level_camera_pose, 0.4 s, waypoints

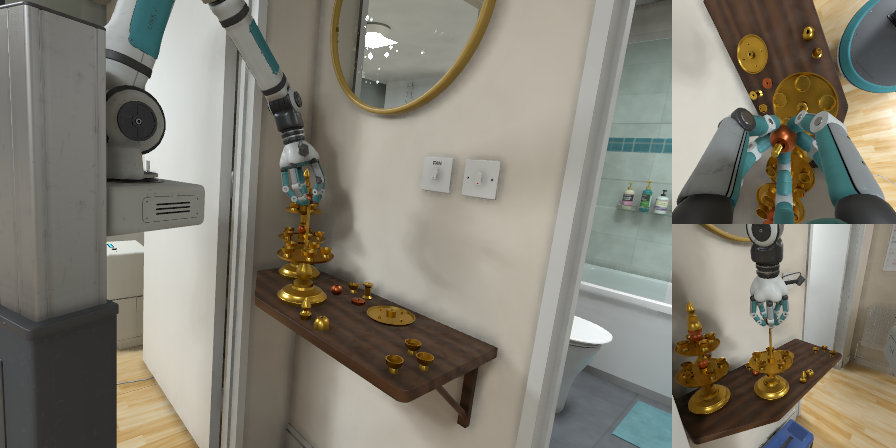R -61 107 1040, 33 94 -5, -72 28 64, 26, tips 0 -21 146, 18 -5 146, 14 15 145, -13 17 146, -20 -6 147. Base. Camera 384, 1 16 99, 100 -9 0
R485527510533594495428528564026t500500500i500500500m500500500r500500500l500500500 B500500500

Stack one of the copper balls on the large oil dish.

R485537510543590494432537563011t501506497i490501496m493495497r506492495l510504495
